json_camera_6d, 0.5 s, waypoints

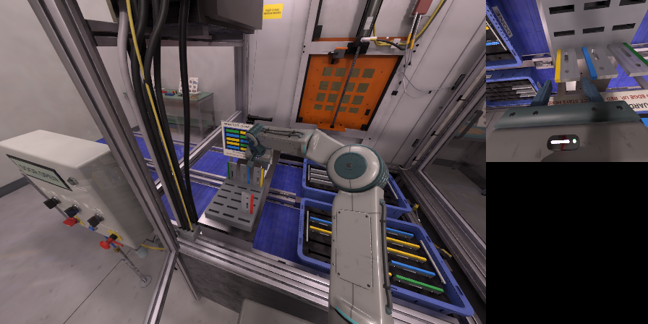R 81 20 804, 13 55 83, -94 -19 27, 60. Base. Head 16 35. Camera 1615, 0 -81 -58
{"arm": {"position": [0.081, 0.020, 0.804], "rotation": [-0.311, 0.812, -0.494, -0.942, -0.195, 0.273], "gripper": 0.060}, "base": [0.000, 0.000, 0.000], "head": [0.280, 0.619]}

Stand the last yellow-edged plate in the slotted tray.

{"arm": {"position": [0.079, 0.038, 0.819], "rotation": [-0.303, 0.809, -0.504, -0.946, -0.190, 0.263], "gripper": 0.010}, "base": [0.000, 0.000, -0.001], "head": [0.279, 0.619]}
